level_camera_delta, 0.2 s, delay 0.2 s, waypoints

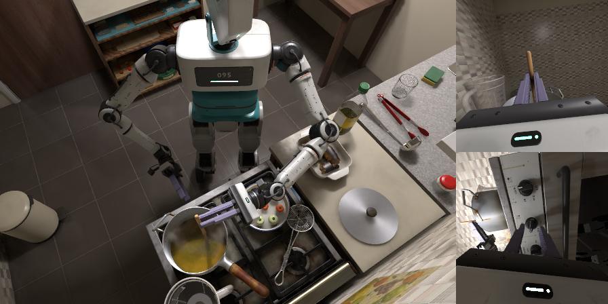R -203 1184 426, 50 0 -86, 25 96 15, 40. L -87 848 227, -89 -16 -43, -43 0 90, 11. Base. Camera 1978, -1 88 48, 100 1 0

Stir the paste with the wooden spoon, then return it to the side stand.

R500501500500500500500 L440500504500505500489
